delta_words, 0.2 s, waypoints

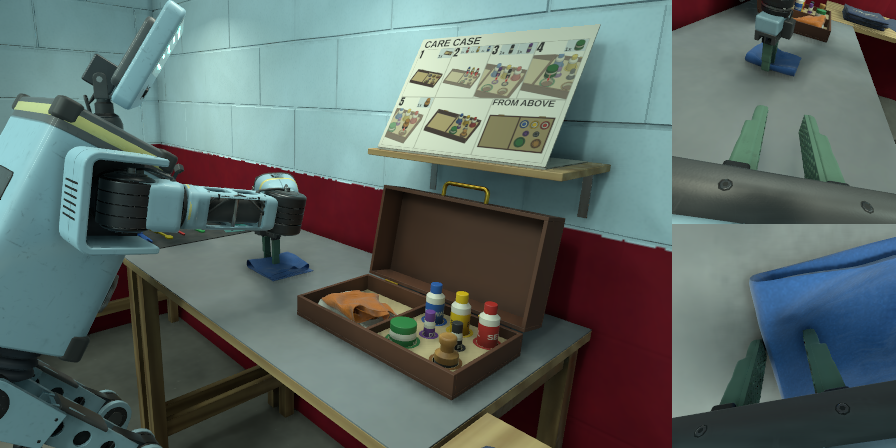R -178 460 1351, 4 100 -5, 64 -6 -77, 36. L -448 353 1523, 74 28 -61, -64 1 -77, 31. Base. Camera 477, 1 25 97, 100 -3 0

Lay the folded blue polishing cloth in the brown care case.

R right 1 near 3 tipaway 0 close 6 L right 0
